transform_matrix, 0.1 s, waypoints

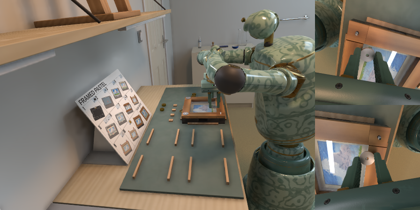R 373 22 83, 1 2 -100, -94 -35 -2, 25. L 383 153 84, -2 0 -100, 100 3 -2, 25. Base. Camera 414 1149 531, 22 -89 -40, -98 -19 -10
right matrix: 0.347 -0.938 0.010 0.373 -0.938 -0.347 0.020 0.022 -0.015 -0.016 -1.000 0.083; gripper: 0.025
left matrix: -0.033 0.999 -0.016 0.383 0.999 0.033 0.004 0.153 0.005 -0.016 -1.000 0.084; gripper: 0.025
base: 0.000 0.000 0.000

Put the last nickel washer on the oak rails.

right matrix: 0.341 -0.940 0.011 0.364 -0.940 -0.341 0.019 0.003 -0.014 -0.017 -1.000 0.082; gripper: 0.021
left matrix: -0.033 0.999 -0.016 0.368 0.999 0.033 0.004 0.169 0.005 -0.016 -1.000 0.082; gripper: 0.020
base: 0.000 0.001 0.000
